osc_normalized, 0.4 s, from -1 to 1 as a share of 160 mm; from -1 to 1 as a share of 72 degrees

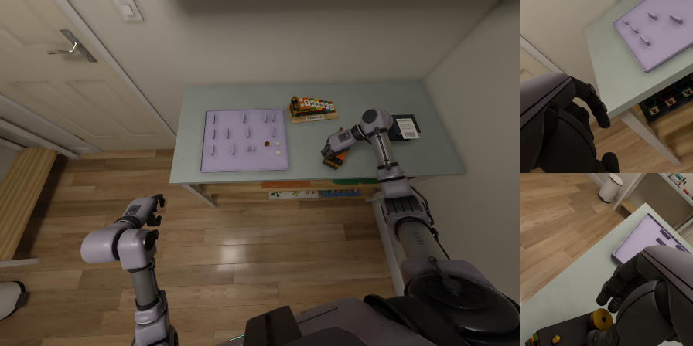R 461 -433 79, 0 0 -100, 9 100 0, 28, tips 15 25 124, 22 68 125, 5 69 125, -11 40 66, -27 38 59. L 410 299 146, 0 0 -100, -99 15 0, 15, tips 15 -25 109, 23 -67 109, 5 -43 74, -11 -40 66, -27 -38 59. Base. Head -17 69. Camera 213 -16 784, 35 -11 -93, -29 -96 0

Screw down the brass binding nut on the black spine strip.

[0.002, -0.003, 0.001, 0.000, 0.000, -0.033, 0.52, 0.000, -0.018, 0.001, -0.002, -0.025, 0.000, 0.000, -0.004, 0.001, 0.000, 0.000, 0.000, 0.000, 0.000, 0.000, 0.000, 0.000, 0.000, 0.000, 0.000, 0.000, 0.68, 0.000, 0.000, 0.000, 0.000, 0.000, 0.000, 0.000, 0.000, 0.000, 0.000, 0.000, 0.000, 0.000, 0.000, 0.000, 0.000, 0.000, 0.000, 0.000, 0.000]
